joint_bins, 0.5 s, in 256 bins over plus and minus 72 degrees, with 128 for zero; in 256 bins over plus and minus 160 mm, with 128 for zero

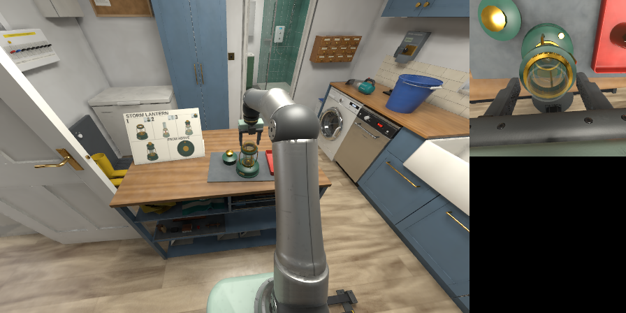R joints 3 34 5 73 -4 72 3, 641 1 203, 0 -1 -100, 0 -100 1, 76. Torso joints 537. Camera 16 141 676, 74 -8 -67, -10 -99 0

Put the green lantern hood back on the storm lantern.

118 149 132 88 124 148 120 175 128
